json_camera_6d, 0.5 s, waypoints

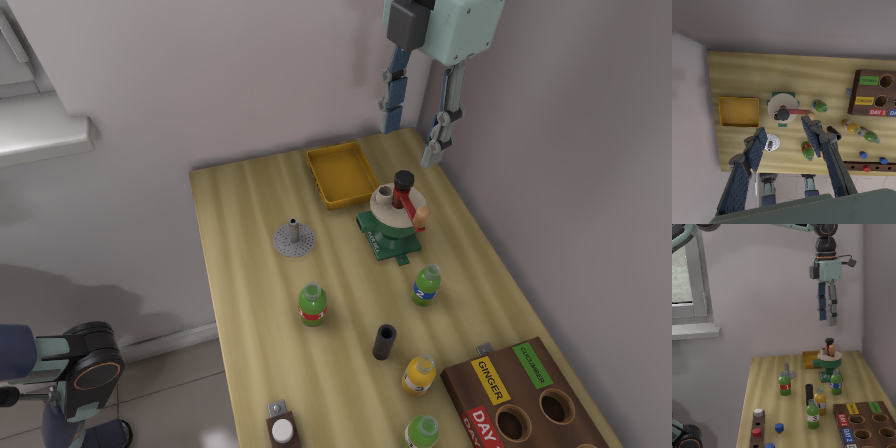R 92 -110 532, -4 62 79, 59 65 -48, 62. Camera 571, 4 -61 -79
{"arm": {"position": [0.092, -0.110, 0.532], "rotation": [0.805, -0.447, 0.391, 0.592, 0.650, -0.477], "gripper": 0.062}}

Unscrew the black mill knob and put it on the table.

{"arm": {"position": [0.093, -0.096, 0.556], "rotation": [0.830, -0.423, 0.363, 0.556, 0.668, -0.494], "gripper": 0.062}}
